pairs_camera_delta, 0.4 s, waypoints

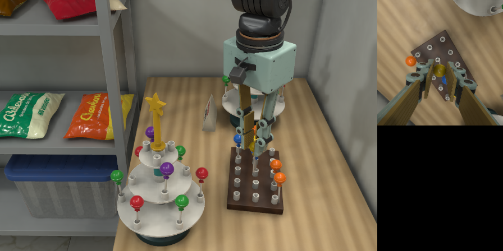R 148 36 882, 5 81 58, -67 -40 62, 25. Base. Camera 704, 0 -82 -58

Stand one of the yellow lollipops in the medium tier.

position x=-138 y=-78 z=-37 rotation rx=+0.8 ry=+6.7 rz=+6.2 grip=-1 | base forward=+0 left=+0 turn_left=+0.0
